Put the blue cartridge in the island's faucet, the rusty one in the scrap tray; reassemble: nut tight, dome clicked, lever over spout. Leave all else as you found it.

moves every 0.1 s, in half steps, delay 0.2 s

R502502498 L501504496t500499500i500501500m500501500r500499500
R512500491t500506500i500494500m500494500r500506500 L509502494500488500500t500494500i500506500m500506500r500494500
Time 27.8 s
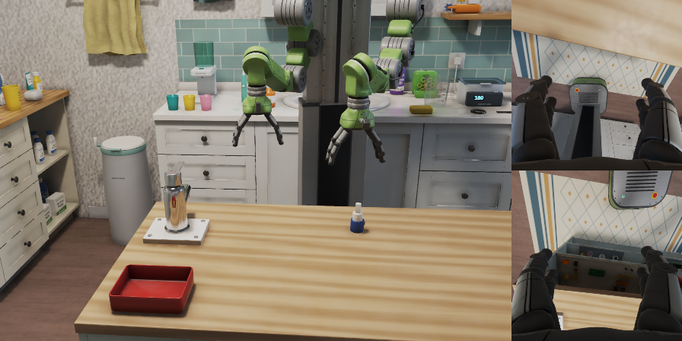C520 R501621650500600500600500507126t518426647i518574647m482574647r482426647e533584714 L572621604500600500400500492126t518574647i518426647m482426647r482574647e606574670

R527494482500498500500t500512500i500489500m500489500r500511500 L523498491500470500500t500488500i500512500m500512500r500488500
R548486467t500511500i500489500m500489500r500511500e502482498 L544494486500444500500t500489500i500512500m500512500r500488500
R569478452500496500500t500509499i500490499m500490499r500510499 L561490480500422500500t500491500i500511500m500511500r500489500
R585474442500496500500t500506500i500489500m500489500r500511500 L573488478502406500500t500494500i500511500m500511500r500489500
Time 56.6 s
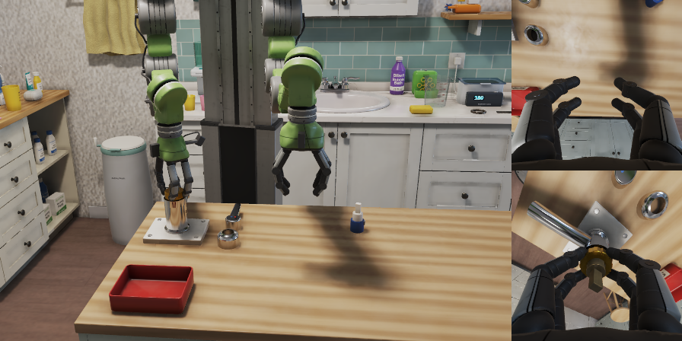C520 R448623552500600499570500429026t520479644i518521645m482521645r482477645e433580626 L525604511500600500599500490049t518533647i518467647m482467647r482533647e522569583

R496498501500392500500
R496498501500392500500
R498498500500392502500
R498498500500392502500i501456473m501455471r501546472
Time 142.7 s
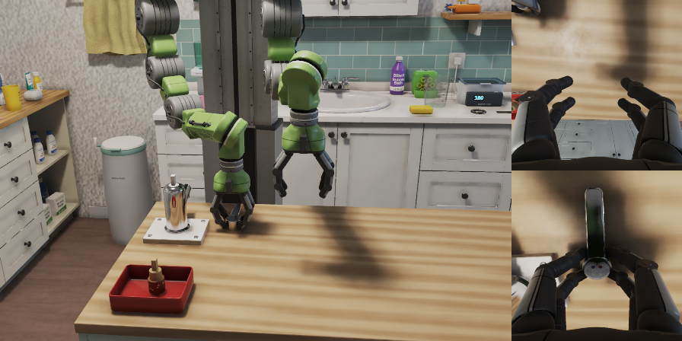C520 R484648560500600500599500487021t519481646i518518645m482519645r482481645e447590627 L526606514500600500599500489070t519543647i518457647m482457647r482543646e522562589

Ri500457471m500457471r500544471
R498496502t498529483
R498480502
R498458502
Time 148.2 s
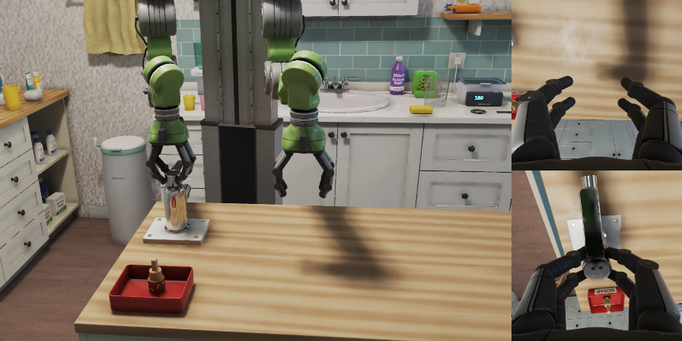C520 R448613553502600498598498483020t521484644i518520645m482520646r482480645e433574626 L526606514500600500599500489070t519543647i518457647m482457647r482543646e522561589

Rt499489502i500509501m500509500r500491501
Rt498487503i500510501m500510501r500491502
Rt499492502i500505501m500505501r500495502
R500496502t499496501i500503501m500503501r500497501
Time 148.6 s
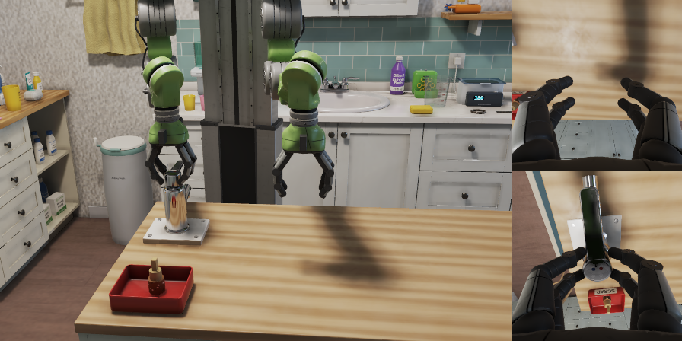C520 R448613553502600498598498483038t520473646i518528646m482528646r482472646e433574626 L526606514500600501599500489070t519543647i518457647m482457647r482543646e522561589

R500478502t500493500i500507500m500506500r500493500
R498456502t500488500i500512500m500512500r500488500
R495446503t500486500i500514500m500514500r500486500
R487448505
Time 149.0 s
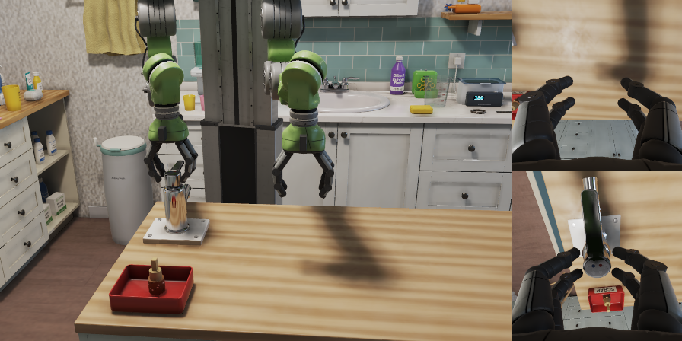C520 R448609553502600498599498483055t519464646i518535647m482535647r482465647e433571626 L526606514500600501599500489070t519543647i518457647m482457647r482543646e522561589

R461466507e485460507 Le500500500
R434486509e476480510
R412500509e468498511
R400506512r500499500
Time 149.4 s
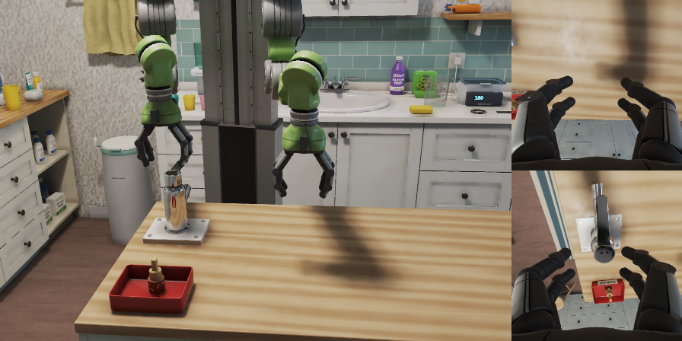C520 R442601553502600498599498483074t519455646i518545647m482545647r482456647e432565626 L526606514500600500599500489070t519543647i518457647m482457647r482543646e522562589

R400504510
R408506512
R430504509
R452502507
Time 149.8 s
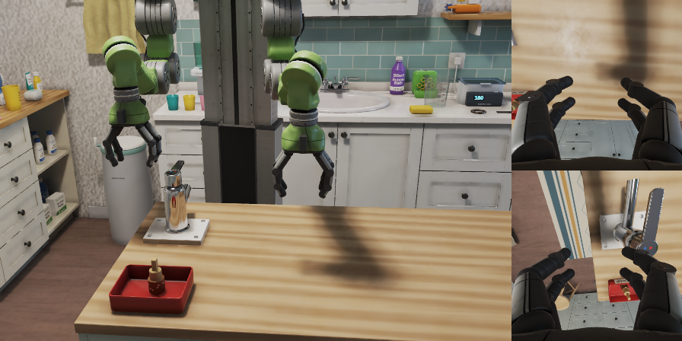C520 R420602555502600498599497483074t519455646i518545647m482545647r482455647e423565629 L526606514500600500599500489070t519543647i518457647m482457647r482543646e522562589

R476502503
R488502503
hold
hold
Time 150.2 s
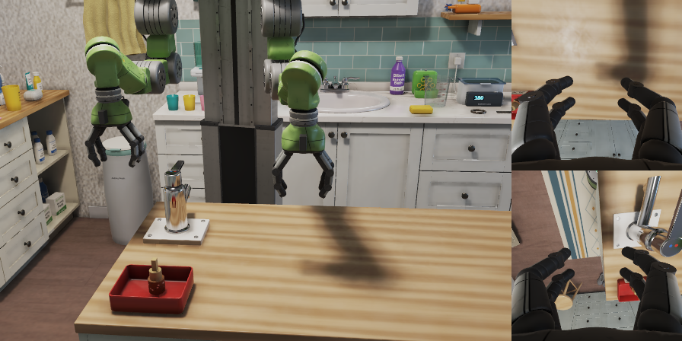C520 R413602556502600498599498483074t519455646i518545647m482545647r482455647e421565630 L526606514500600500599500489070t519543647i518457647m482457647r482543646e522562589

hold
hold
hold
R503502503
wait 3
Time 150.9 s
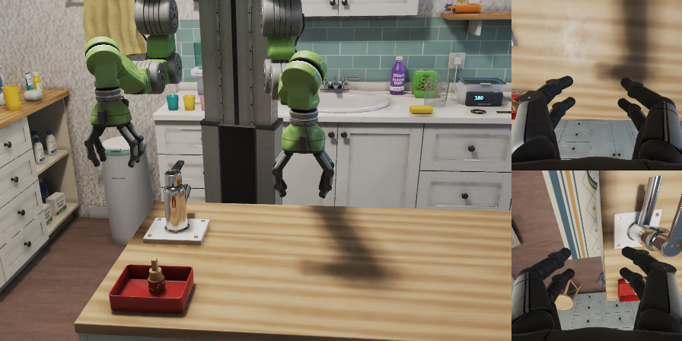C520 R413602556502600498599498483074t519455646i518545647m482545647r482455647e421565630 L526606514500600500599500489070t519543647i518457647m482457647r482543646e522562589

hold
hold
hold
hold
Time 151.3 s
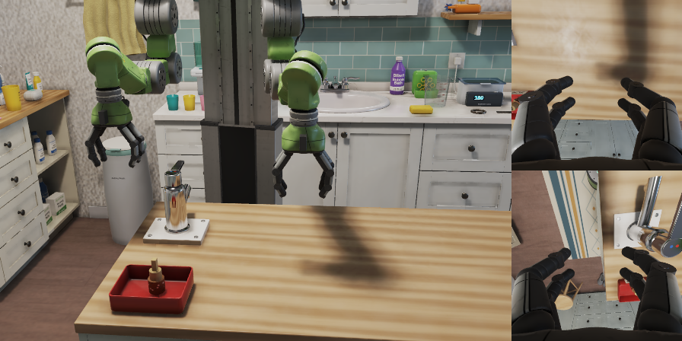C520 R413602556502600498599498483074t519455646i518545647m482545647r482455647e421565630 L526606514500600500599500489070t519543647i518457647m482457647r482543646e522562589

hold
hold
hold
hold
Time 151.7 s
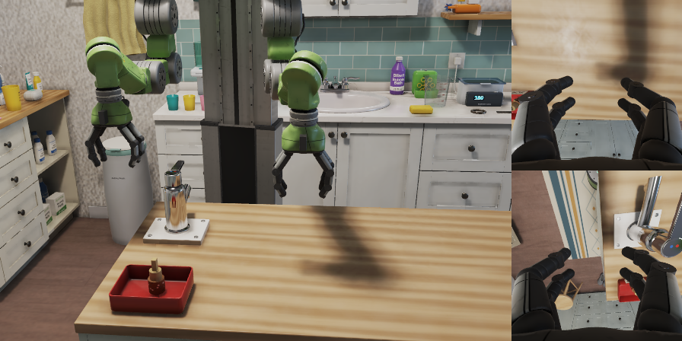C520 R413602556502600498599498483074t519455646i518545647m482545647r482455647e421565630 L526606514500600500599500489070t519543647i518457647m482457647r482543646e522562589

done
